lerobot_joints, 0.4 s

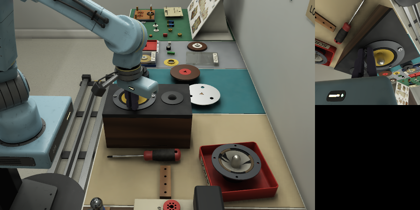R joints 51 18 41 108 -32 69 -79, 472 -134 145, 1 0 -100, -83 56 -1, 7. Torso joints 383. Base. Camera 570 -805 641, -3 80 -60, 100 4 -1
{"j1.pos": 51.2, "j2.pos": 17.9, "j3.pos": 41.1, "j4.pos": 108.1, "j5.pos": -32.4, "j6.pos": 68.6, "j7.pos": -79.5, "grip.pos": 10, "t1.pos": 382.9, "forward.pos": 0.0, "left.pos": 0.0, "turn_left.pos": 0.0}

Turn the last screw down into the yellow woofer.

{"j1.pos": 42.3, "j2.pos": 16.6, "j3.pos": 30.4, "j4.pos": 107.5, "j5.pos": -28.5, "j6.pos": 68.3, "j7.pos": -34.3, "grip.pos": 8, "t1.pos": 382.9, "forward.pos": 0.0, "left.pos": 0.2, "turn_left.pos": 0.0}
